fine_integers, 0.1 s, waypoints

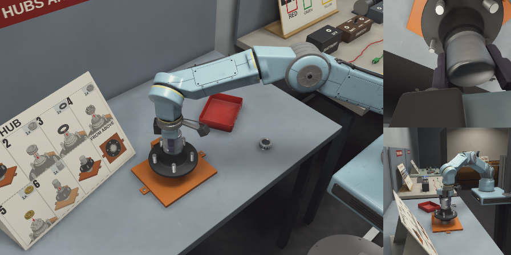R 503 538 1004, -1 0 -100, 74 -67 -1, 52. Base. Camera -83 948 1755, 56 -46 -69, -64 -77 0
50323,53809,100367,-28701,-12709,125,5245,0,0,0

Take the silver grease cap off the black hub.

50318,53813,101868,-28749,-12708,126,4340,-1,51,0
